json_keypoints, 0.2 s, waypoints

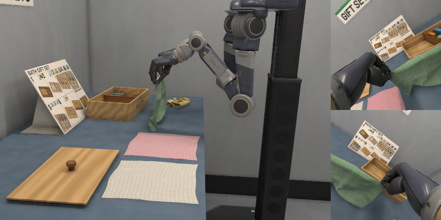R 441 -97 223, 30 9 -95, 95 1 30, 0, tips 13 43 122, 21 46 124, 2 47 125, -13 47 122, -28 49 109. L 438 126 223, 31 -9 -95, -95 0 -31, 0, tips 17 -35 123, 21 -48 125, 6 -45 124, -13 -47 122, -27 -49 109. Base. Camera 262 1563 475, 9 -96 -26, -100 -10 2
{"right": {"points": [404.3, -108.4, 336.7, 431.0, -97.4, 219.8, 450.0, -97.2, 225.8], "thumb": [12.8, 43.4, 121.6], "index": [21.4, 46.1, 124.3], "middle": [2.2, 47.0, 125.4], "ring": [-12.6, 46.8, 121.9], "little": [-27.8, 48.5, 109.3]}, "left": {"points": [401.8, 136.1, 336.5, 428.9, 125.7, 219.6, 448.0, 125.8, 225.8], "thumb": [16.8, -35.3, 123.2], "index": [21.5, -48.3, 125.0], "middle": [5.8, -44.7, 124.2], "ring": [-12.9, -46.9, 121.9], "little": [-27.2, -49.3, 109.5]}, "base": [0.0, 0.0, 0.000]}

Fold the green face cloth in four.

{"right": {"points": [387.5, -108.4, 323.4, 416.5, -97.6, 207.0, 435.5, -97.4, 213.4], "thumb": [19.6, 69.6, 107.5], "index": [18.2, 28.1, 114.9], "middle": [5.3, 37.7, 119.9], "little": [-27.8, 48.5, 109.4]}, "left": {"points": [384.9, 135.8, 323.2, 414.4, 125.8, 206.8, 433.6, 125.8, 213.5], "thumb": [18.8, -66.3, 108.5], "index": [18.5, -29.4, 115.4], "middle": [4.8, -36.8, 119.3], "ring": [-12.8, -47.5, 121.9], "little": [-27.2, -50.0, 109.5]}, "base": [0.0, -0.2, 0.000]}
